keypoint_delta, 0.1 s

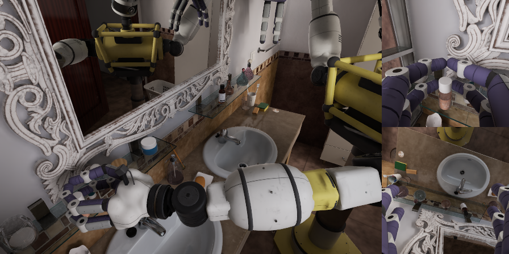R 394 230 1202, 0 100 0, -29 0 -96, 202, tips 29 -117 235, 29 116 235, -29 116 235, -29 -116 235. L -344 479 417, -97 9 21, 21 0 98, 0, tips 30 14 230, 29 -9 228, -29 -25 234, -29 26 234. Camera 583, -2 54 84, 100 4 0

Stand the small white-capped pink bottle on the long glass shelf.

R500500500m500500500 L500493500t500500499i500501499m500519493r500481493
